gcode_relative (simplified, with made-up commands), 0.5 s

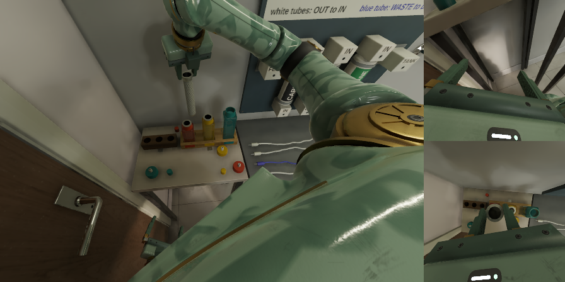R 493 -265 1169, 42 -11 -90, -26 -97 0, 36. L 286 34 726, 68 -62 -39, -73 -51 -46, 110. Base. Head -39 54. Camera 103 -46 1427, 46 -37 -81, -63 -78 0

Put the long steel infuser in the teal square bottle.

T1 G91 G1 X-64.0 Y-96.3 Z27.7 A0.0 B0.1 C4.7 S27.6
